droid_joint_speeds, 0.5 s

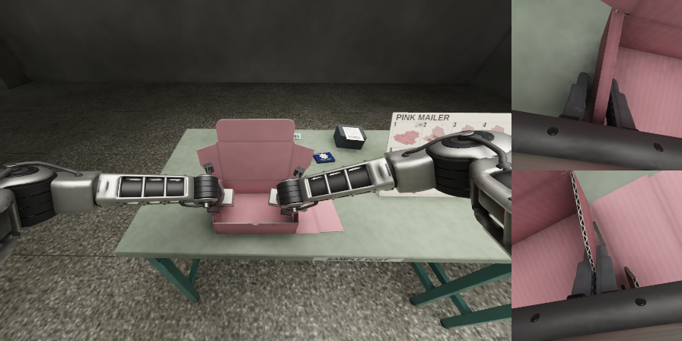R joints 82 23 -119 97 -137 65 -72, 490 -106 23, 49 -11 -86, -22 -97 0, 2. L joints 71 33 -103 98 -141 65 -98, 497 124 25, 48 2 -88, -1 -100 -3, 21. Torso joints 448. Base. Head 0 43. Camera 120 0 527, 73 0 -68, 0 -100 0

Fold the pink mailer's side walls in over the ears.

[0.00, -0.01, 0.00, 0.00, 0.01, 0.01, 0.00, 1.00, 0.01, 0.05, 0.03, 0.06, 0.01, -0.04, 0.01, 1.00, 0.002, 0.000, 0.000, 0.000, 0.00, 0.00]
